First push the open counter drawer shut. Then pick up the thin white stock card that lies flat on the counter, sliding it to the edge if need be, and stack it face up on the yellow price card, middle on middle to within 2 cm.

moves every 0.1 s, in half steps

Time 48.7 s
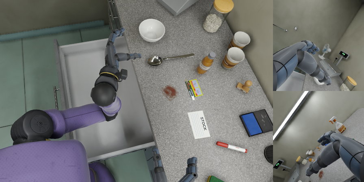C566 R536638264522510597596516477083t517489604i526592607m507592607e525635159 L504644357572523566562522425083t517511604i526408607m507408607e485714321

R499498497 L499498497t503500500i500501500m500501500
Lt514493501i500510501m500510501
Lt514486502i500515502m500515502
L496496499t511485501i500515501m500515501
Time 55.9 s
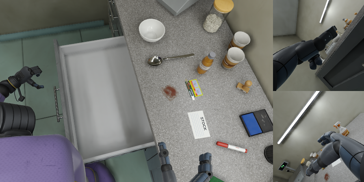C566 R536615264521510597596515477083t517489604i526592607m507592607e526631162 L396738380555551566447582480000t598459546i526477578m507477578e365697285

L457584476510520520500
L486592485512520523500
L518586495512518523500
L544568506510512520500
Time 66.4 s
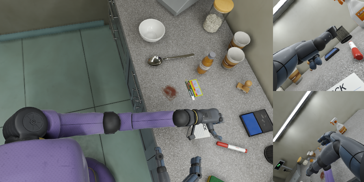C566 R537634264522510597596516477083t517489604i526592607m507592607e531653165 L607718316566574511427567487000t598459546i526477577m507477577e488709305

R494512498e508528507 L496510499e506538496
Le505514497
L496492499
hold
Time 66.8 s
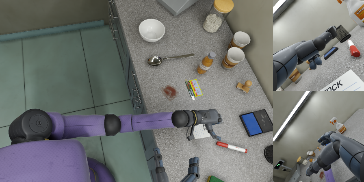C566 R536635264522510597596516477083t517489604i526592607m507592607e532656166 L607719316566574511427567487000t598459546i526477577m507477577e488715305

hold
L500502500
L505510504
L509520505500498500500
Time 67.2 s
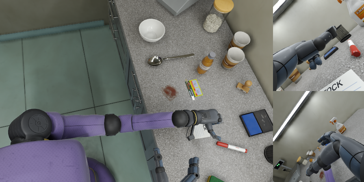C566 R536635264521510597596516477083t517489604i526592607m507592607e532656166 L607720316566574511427567487000t598459546i526477577m507477577e488714305

L511532506
L511538504
L506534502
L500526500
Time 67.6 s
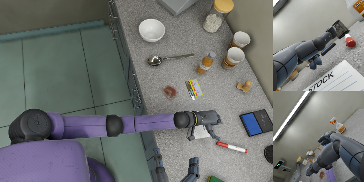C566 R536636264522510597596516477083t517489604i526592607m507592607e532656166 L610728318566574512427567486000t598459546i526477577m507477577e490712303

L498520499
L496514499
L496506499
hold
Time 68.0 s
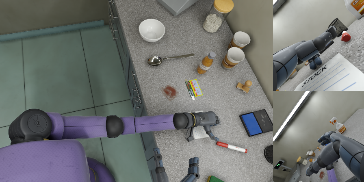C566 R536635264522510597596516477083t517489604i526592607m507592607e532656166 L610732318566574512427567486000t598459546i526477577m507477577e491712302

Li500499502
Li500498502m500501499
Li500498503m500502499
L496504499i500497504
L496506499i500497505m500503499
L496508499
Li500496506m500504498
Li500495507
Lm500505497
Li500494508
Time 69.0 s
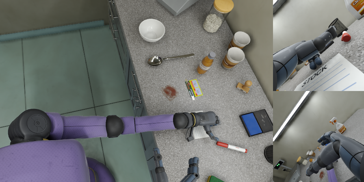C566 R536635264522510597596516477083t517489604i526592607m507592607e532656166 L610732318566574511427567486000t598459546i526477578m507477578e491712302

L486510498i500493508
L474510496m500505496
L458512495i500493506m500506494
L445514495i500494505m500506493
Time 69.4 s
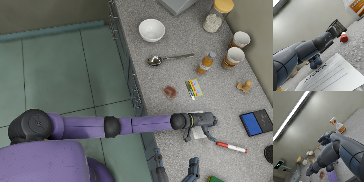C566 R537636264522510597596516477083t517489604i526592607m507592607e532656166 L606731317566574511427567486000t598459546i526476580m507476580e486717303

L435514494i500494503m500506491
L429514492i500494503m500506491
L425512490500498500500i500494503m500506491
L423510492i500494505m500506493e432544509
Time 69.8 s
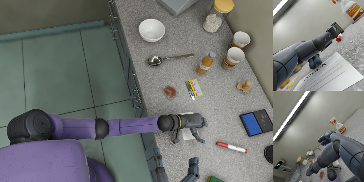C566 R536636264521510597596516477083t517489604i526592607m507592607e532656166 L592732315566574511427567486000t598459546i526476576m507476576e474728303

L420510489i500494507m500506495e431536526
L420510489i500494510m500506498e430530534
L421510489e433524531
L426512489i500493510m500506498e436522517
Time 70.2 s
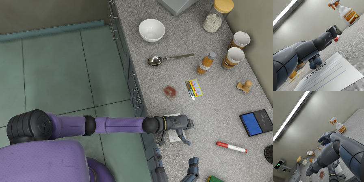C566 R536635264521510597596516477083t517489604i526592607m507592607e532656166 L577731312567574512428568487000t598459546i526476579m507476579e459735309

L430516488i500493509m500506498e440522504
L438516490i500494507m500506496e446520499
L446518493i500495505m500506494e453516497
L451518495i500497501m500506492e457512497
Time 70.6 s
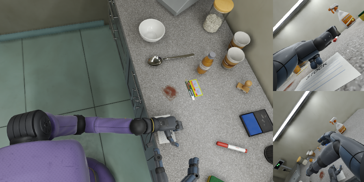C566 R536636264522510597596516477083t517489604i526592607m507592607e532656166 L564731309567574512428568487000t598459546i526475582m507475582e448739310

L458518495i500498498m500506490e461510496
L464518495499498502500i500499497m500506489e466508493
L478516497i500500497m500505490
L490512499m500506493
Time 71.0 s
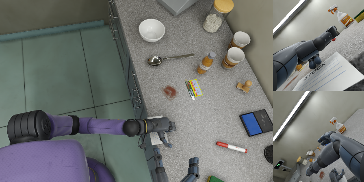C566 R536635264522510597596516477083t517489604i526592607m507592607e532656166 L558732308566574512427567486000t598459546i526476574m507476574e442740310

Li500500504m500506497
Li500499506m500506498
L496508499t498507510i500484525m500495516
L502500501t487518531i500469533m500469533
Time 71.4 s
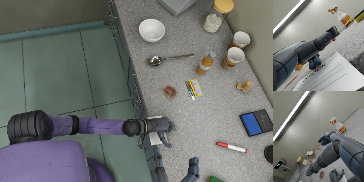C566 R536635264522510597596516477083t517489604i526592607m507592607e532656166 L558732308566574512427567486000t597460548i526478575m507478575e442740310

R498498499 L510486501t469524545
L508466502t447523547
L490436499500500494500t429513532
L448442492501498490500t445506516
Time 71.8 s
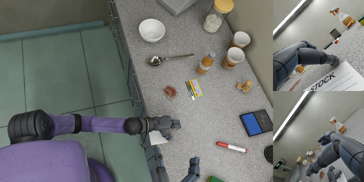C566 R537636264522510597596516477083t517489604i526592607m507592607e532656166 L558724309566574512427567486024t549488601i526448606m507448606e445739312

L416468486503498484500t468509505i500491500m500490500
L405490482504500482500t490499501i500497498m500494499
L405498482504500480500t497499500i500491500m500491500
L407504482504500480500t499492499
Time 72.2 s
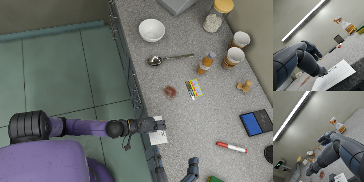C566 R536635264521510597596516477083t517489604i526592607m507592607e532656166 L540720305575565514436576488033t518490606i526441606m507441606e425742307

L417512484504500482500t499493499
L443528488502500486500
L470542495502500488500
L492548498502500492500
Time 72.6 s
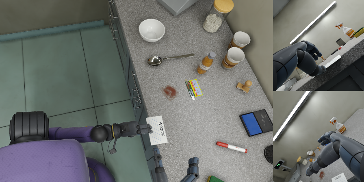C566 R536635264521510597596516477083t517489604i526592607m507592607e532656166 L527726302582555514446583490031t517483605i526437607m507437607e407741295

L507544498502500494500
L517528499
L524510504
L526500504
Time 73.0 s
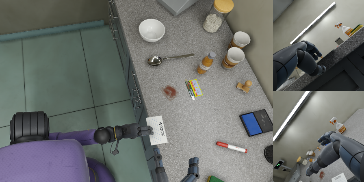C566 R536635264522510597596516477083t517489604i526592607m507592607e532656166 L530733302584553515448585490031t517483605i526437607m507437607e409741290

L524498504
hold
L503496499
hold
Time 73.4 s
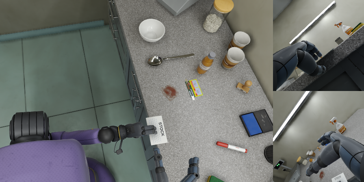C566 R536635264522510597596516477083t517489604i526592607m507592607e532656166 L534733303583553515448585490031t517483605i526437607m507437607e412742291

hold
L498498499
hold
Lt500495500i500505500m500505500
hold
L498496499i500505500m500505500
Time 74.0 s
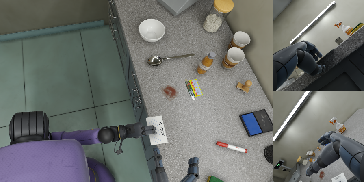C566 R536635264522510597596516477083t517489604i526592607m507592607e532656166 L534733303583553515448585490024t517480605i526440607m507440607e413742291

Lt500496500i500505500m500505500
Lt500497500i500505500m500505500
Lt500496500i500505500m500505500
Li500505500m500505500
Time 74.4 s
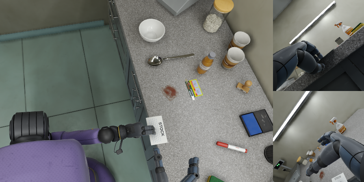C566 R536635264522510597596516477083t517489604i526592607m507592607e532656166 L534732303583553515448585490015t517476605i526446607m507446607e413742292

Lt500496500i500505500m500505500
Lt500496500i500501500m500501500
Lt500496500
Lt500496500
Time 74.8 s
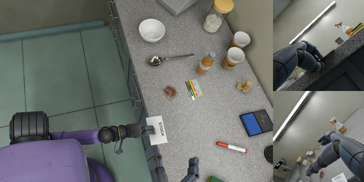C566 R536635264522510597596516477083t517489604i526592607m507592607e532656166 L534732303583553515448585490008t517472606i526448607m507448607e413742292

Lt500496500
Lt500496500
Lt500496500
Lt499496500
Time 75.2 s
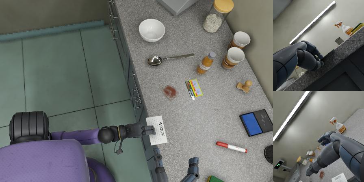C566 R536635264522510597596516477083t517489604i526592607m507592607e532656166 L534732303583553515448585490004t517467606i526447607m507447607e413742292

Lt500498500i500502499m500501499
Lt500497499i500504499m500503499
Lt500496498i500506498m500504499
hold
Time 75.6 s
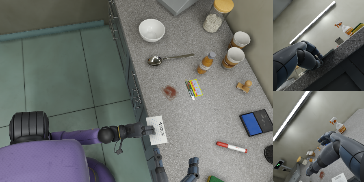C566 R536635264522510597596516477083t517489604i526592607m507592607e532656166 L534732303583553515448585490000t517464605i526449607m507449607e413742291

L498496499
L498496499i500505498m500503499
L498496499
L498494499
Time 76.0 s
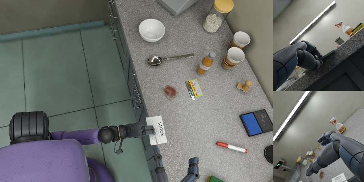C566 R536636264522510597596516477083t517489604i526592607m507592607e532656166 L534732303583553515448585490000t517464604i526450606m507450606e413742292

L498494499
L498492499t500497499i500503499
L498490499m500501500
L501484498
